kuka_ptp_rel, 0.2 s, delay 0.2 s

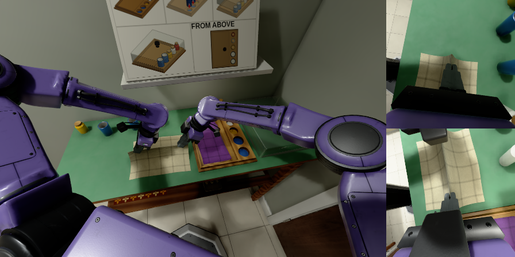R joints 109 -7 58 73 -10 -59 -53, 436 186 64, -26 46 -85, 89 46 -2, 2. L joints 144 46 21 126 -44 -101 23, 352 345 65, -26 45 -85, 88 47 -2, 2. Torso joints 670. Base. Head 19 50. Camera 123 26 582, 61 21 -77, 33 -95 0

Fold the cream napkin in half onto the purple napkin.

R: PTP_REL {A1 4.43, A2 5.40, A3 -0.77, A4 8.40, A5 3.07, A6 1.00, A7 6.22}
R: GRIP(0.2)
L: PTP_REL {A1 -0.58, A2 -2.76, A3 3.78, A4 -0.98, A5 6.85, A6 -3.85, A7 -4.80}
L: GRIP(0.0)
